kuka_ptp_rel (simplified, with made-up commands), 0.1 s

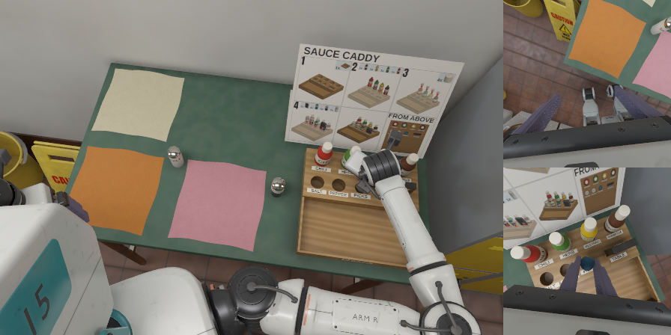R joints 74 126 -78 118 -99 73 -124, 228 -637 929, 17 -29 -94, -87 -49 0, 29. L joints 113 36 -87 115 -66 96 -98, 355 114 1032, 0 0 -100, 0 -100 0, 128. Torso joints 324. Base. Camera 13 -212 1838, 36 -15 -92, -36 -93 1

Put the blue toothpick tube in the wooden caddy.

R: PTP_REL {A1 -0.03, A2 0.00, A3 -0.11, A4 -0.06, A5 -0.03, A6 -0.13, A7 -0.04}
R: GRIP(26.1)
